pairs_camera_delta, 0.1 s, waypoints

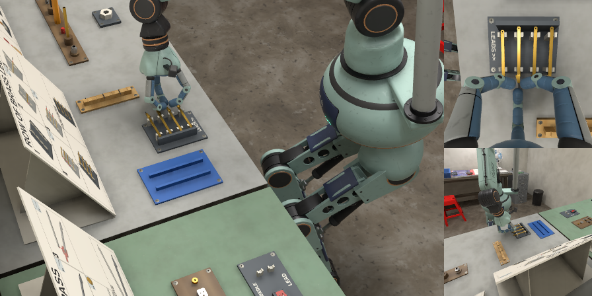R -131 -98 1761, 13 89 43, -99 8 14, 10, tips 0 -13 133, 11 6 132, -11 6 133. Camera 2005, 4 -70 -71

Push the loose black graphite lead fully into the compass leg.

position x=+3 y=+4 z=-4 rotation rx=+0.0 ry=+0.1 rz=+0.0 grip=+1 thumb thumb_x=+0 thumb_y=+0 thumb_z=-1 index index_x=+0 index_y=+0 index_z=+0 middle middle_x=+0 middle_y=+0 middle_z=+0
